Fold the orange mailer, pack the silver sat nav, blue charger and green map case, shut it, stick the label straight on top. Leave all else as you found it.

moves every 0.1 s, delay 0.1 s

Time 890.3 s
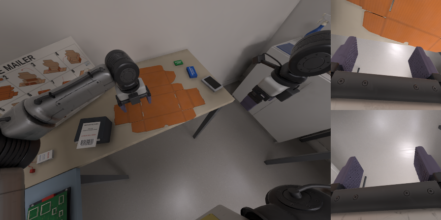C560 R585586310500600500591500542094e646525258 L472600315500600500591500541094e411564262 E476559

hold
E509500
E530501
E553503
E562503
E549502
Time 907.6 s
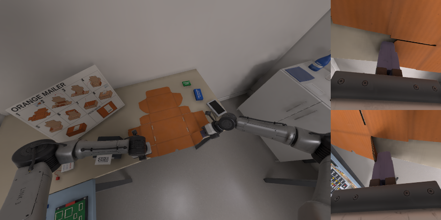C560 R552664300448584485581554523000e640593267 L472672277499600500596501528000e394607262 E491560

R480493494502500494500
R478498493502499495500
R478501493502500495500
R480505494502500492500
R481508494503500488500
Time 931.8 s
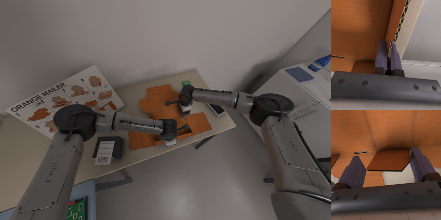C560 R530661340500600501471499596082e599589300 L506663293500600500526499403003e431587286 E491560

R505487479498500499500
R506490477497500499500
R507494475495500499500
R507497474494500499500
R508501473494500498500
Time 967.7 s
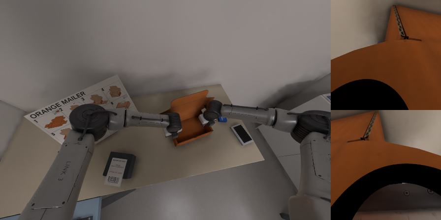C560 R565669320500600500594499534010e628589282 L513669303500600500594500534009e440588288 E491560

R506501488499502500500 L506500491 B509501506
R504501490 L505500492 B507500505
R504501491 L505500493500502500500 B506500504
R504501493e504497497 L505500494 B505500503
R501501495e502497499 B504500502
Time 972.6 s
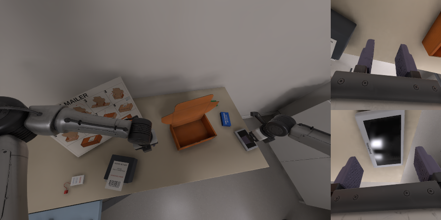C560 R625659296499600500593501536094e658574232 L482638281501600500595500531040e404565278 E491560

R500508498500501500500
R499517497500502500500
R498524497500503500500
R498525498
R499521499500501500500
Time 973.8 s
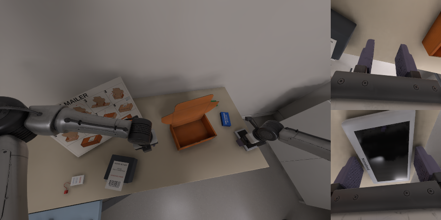C560 R624671295499600500594501533094e656576238 L482638281501600500595500531040e404565278 E491560

hold
hold
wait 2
R500500500500500500492
hold
R500500500500500500492
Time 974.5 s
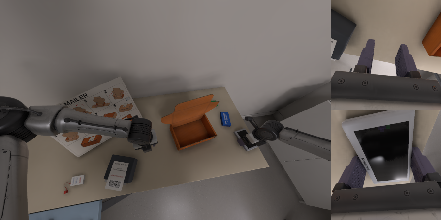C560 R624671295499600500594501533078e656576238 L482638281501600500595500531040e404565278 E491560

hold
R500500500500500500492
R500499500
R500494500
R500486500
R498476501500499500500
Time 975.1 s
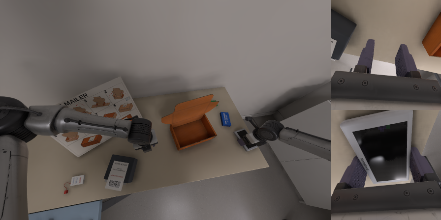C560 R624670295499600500594501533078e657576236 L482638281500600500595500531040e404565278 E491560

R495470501500497500500
R486471501500492500500
R478477502500488500500
R471484503500484500500
R468488504500482500500
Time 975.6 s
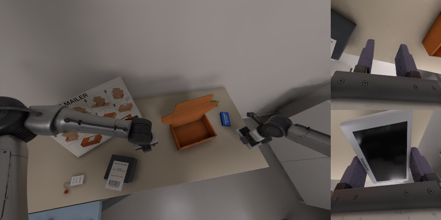C560 R617657295500600500589500545078e657574235 L482638281501600500595500531040e404565278 E491560

R466489504500481500500
R466489503500481500500
R466489503500481500500
R466489503500481500500
R466490505500481501500e492501525
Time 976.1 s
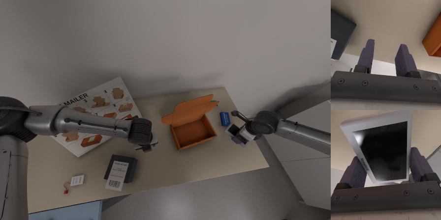C560 R600651297500600500569500573078e654576245 L482638281500600500595500531040e404565278 E491560

R466492505500481501500e489500528
R466494507500481500500e487500531
R466497508500481500500
R466499510500481500500
R466500510500481500500
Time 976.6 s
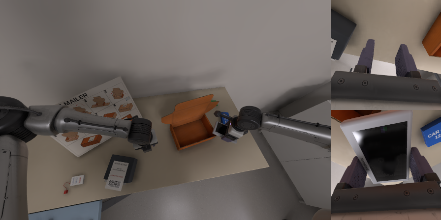C560 R582648300500600500540500592078e647577261 L482638281500600500595500531040e404565278 E491560

R466500510500481500500
R466500510500481501500
R466500510500481501500
R466500510500481500500
R466500509501481500500
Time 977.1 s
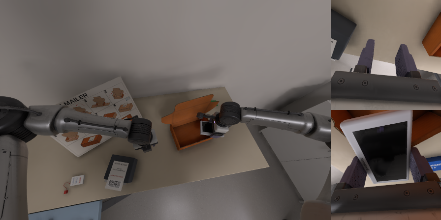C560 R564648305500600500506500600078e635579277 L482638281500600500595500531040e404565278 E491560

R466501507501481500500e473501527
R467501504500482500500e473501525
R469501501500483500500e474501522
R476501499500487501500
R484501499500492501500
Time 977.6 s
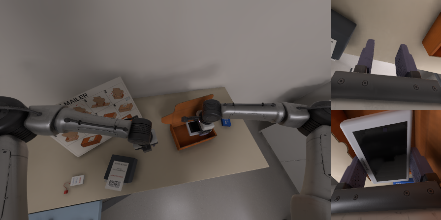C560 R547649308500600500473500596078e623580289 L482638281500600500595500531040e404565278 E491560

R493501499500496500500
R498500500
hold
hold
hold
R500506500
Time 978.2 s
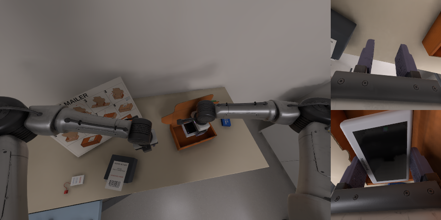C560 R544649307500600500468500595078e621581290 L482638281501600500595500531040e404565278 E491560

R500514499
R501523498
R501528499
R501531499
R500529499
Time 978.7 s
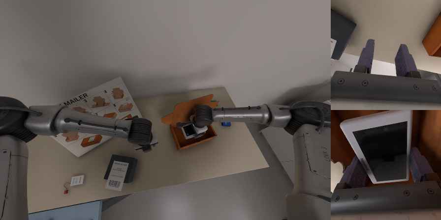C560 R544661307500600500468500595078e619587290 L482638281501600500595500531040e404565278 E491560

R500524499
R500517500
R500510500
R500506500500500500510e497500502
R500503500500500500508
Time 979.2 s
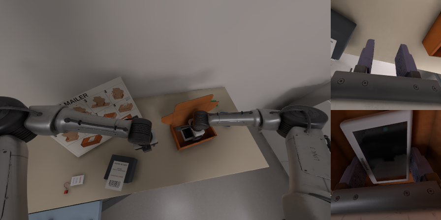C560 R544670306500600500468500595078e618591290 L482638281501600500595500531040e404565278 E491560

hold
hold
hold
hold
R500499500
R500493500
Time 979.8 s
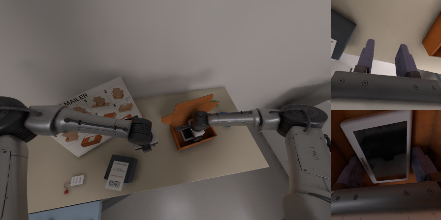C560 R544670307500600500468500595086e617591290 L482638281501600500595500531040e404565278 E491560

R500485500
R501473501
R501464500
R503462501500503500500
R507467502500506500500
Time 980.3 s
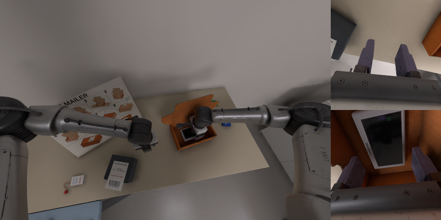C560 R545656307500600500470500595086e621584289 L482638281501600500595500531040e404565278 E491560

R514478503500511500500
R519489504500515500500
R522496505499518500500
R524499506499520500500e517494486
R524500506500520500500
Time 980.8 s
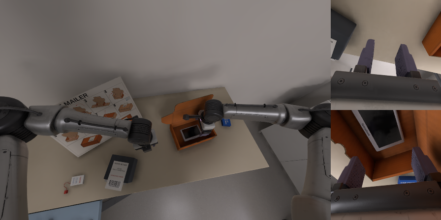C560 R555650309499600499497501600086e629580283 L482638281501600500595500531040e404565278 E491560

R524500506500520500500
R524501505500520500500
R524500505500520500500
R525499506500520500500
R525499506500520500500
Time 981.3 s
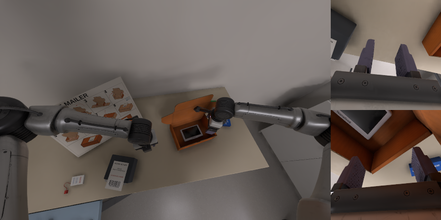C560 R567650312499600500533500594086e637580275 L482638281501600500595500531040e404565278 E491560

R524500505500520500500
R524501505500520500500
R524500506500520499500
R524500506500520499500
R524500506500520500500
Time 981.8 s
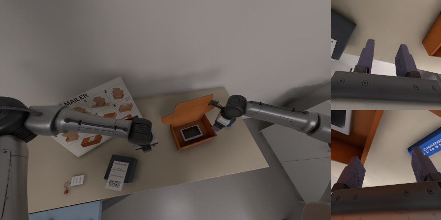C560 R580650315500600500565500576086e642579268 L482638281501600500595500531040e404565278 E491560

R524500505500520500500
R524499505500520500500
R524499506500520500492
R524500506500520500500
R523501506500520500500
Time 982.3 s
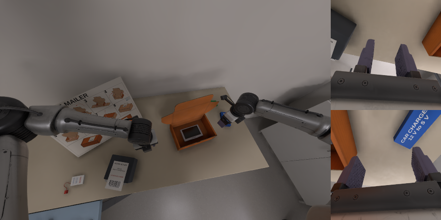C560 R593649318499600500588501548083e646578262 L482638281501600500595500531040e404565278 E491560

R520504508500520500500
R516507511500520500492e499498502
R511511515500520500500
R507513517500520500500
R505515517500519500500
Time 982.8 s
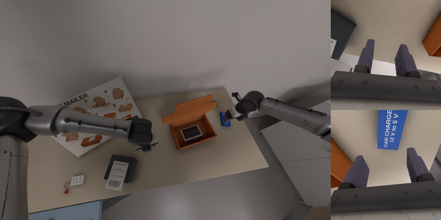C560 R600654325499600500599501513070e646579263 L482638281501600500595500531040e404565278 E491560

R504514516500517500500
R504512512500513499500
R502507508500509499500
R501504504500505500500
hold
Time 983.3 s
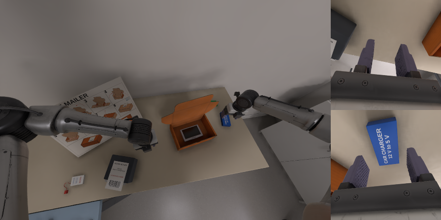C560 R602659330500600499600500492070e643581267 L482638281500600500595500531040e404565278 E491560

hold
hold
hold
R499508500
R499517500
R499524500
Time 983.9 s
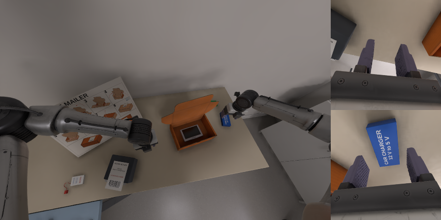C560 R602661330500600499600500491070e642583268 L482638281501600500595500531040e404565278 E491560

R498525501
R499521500
R500514500
R500506500
R500502500
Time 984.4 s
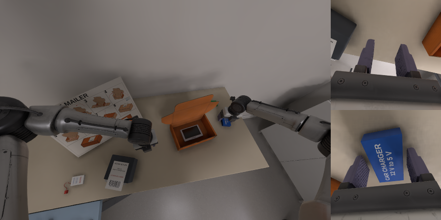C560 R601671330500600499600500492070e640586270 L482638281500600500595500531040e404565278 E491560

hold
R500500500500501500497
hold
hold
hold
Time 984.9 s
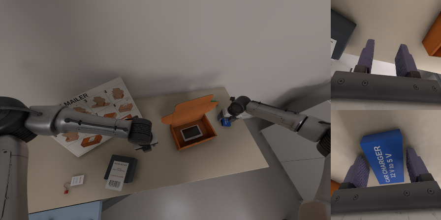C560 R601671330500600500600500491067e640586270 L482638281501600500595500531040e404565278 E491560

R500500500500499500497
hold
R500500500500500500497
hold
R500500500500500500497
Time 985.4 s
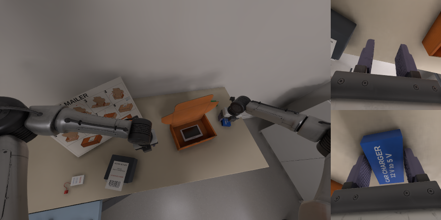C560 R601671330500600500600500491061e640586270 L482638281501600500595500531040e404565278 E491560

hold
R500500500500500500497
hold
R500500500500500500497
hold
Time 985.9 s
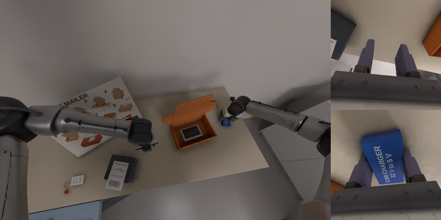C560 R601671330500600500600500491052e640586270 L482638281501600500595500531040e404565278 E491560

R500500500500500500497
hold
R500500500500500500497
hold
R500499500
R500493500
R500486500
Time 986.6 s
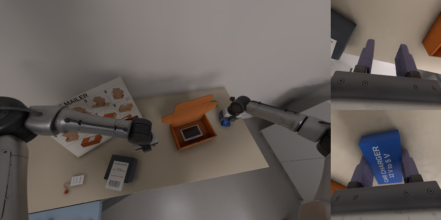C560 R601671330500600500600500491049e640586270 L482638281500600500595500531040e404565278 E491560

R500476499500499500500e506487495
R500469497500497500500
R499468493500492500500
R497474489500487500500
R496479486500484500500
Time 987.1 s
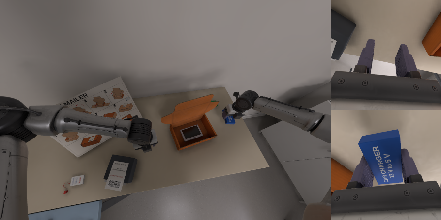C560 R601656327500600500600500502049e644580265 L482638281501600500595500531040e404565278 E491560

R495482484500482500500
R495484484500481500500
R493486485500481500500
R488490487500481500500
R483494490500481500500
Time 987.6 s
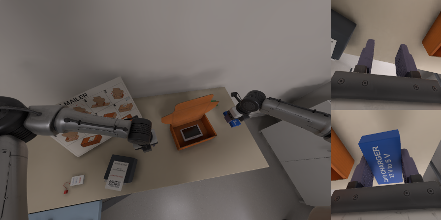C560 R597648320500600500594500535049e647577260 L482638281501600500595500531040e404565278 E491560

R479498492500481500500
R477499493500481500500
R476500494499481500500
R476500494499481500500e492500513
R476501494500481500500e492498513
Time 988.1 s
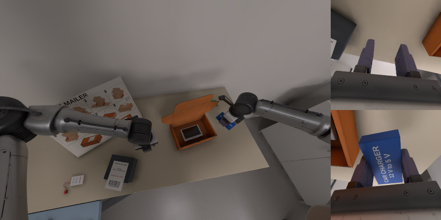C560 R585648316500600500576500565049e644578265 L482638281500600500595500531040e404565278 E491560

R476500494500481500500
R476500493500481500500
R476500493500481501500
R476500493500481501500
R477500494500481500500
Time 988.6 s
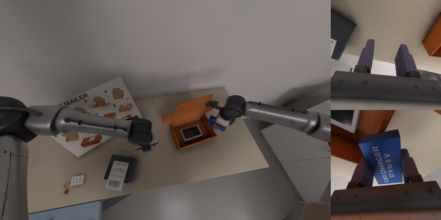C560 R573648312499600500549501587049e640579271 L482638281500600500595500531040e404565278 E491560

R476500494500481500500
R476500494500481500500
R476500494500481500500
R476500493500481500500
R476500494500481500500e485499516
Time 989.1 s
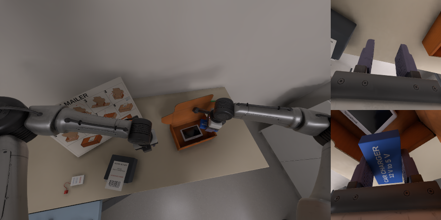C560 R560648309500600500516500599049e633580279 L482638281500600500595500531040e404565278 E491560

R476501495500481500500
R476501496500481500500
R476501496500481500500
R477501497500482500500
R478501498500483500500
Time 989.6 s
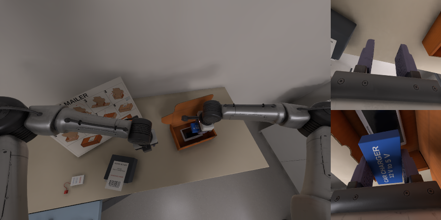C560 R548649307500600500482500598049e624581287 L482638281500600500595500531040e404565278 E491560

R484501499500487501500
R489501499500492501500
R495501499500496500500
hold
hold
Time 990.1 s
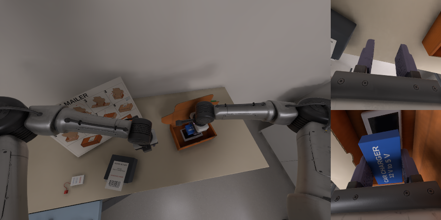C560 R542649306500600500468500595049e620581290 L482638281500600500595500531040e404565278 E491560

hold
hold
R500507500
R500516500
R500526500
R500531500e494513502
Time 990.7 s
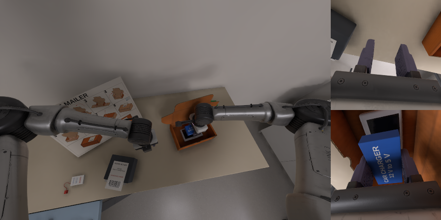C560 R543655306500600500468500595049e619585290 L482638281501600500595500531040e404565278 E491560

R500529500e494511502
R500522500
R500514500
R500509500500500500509
hold
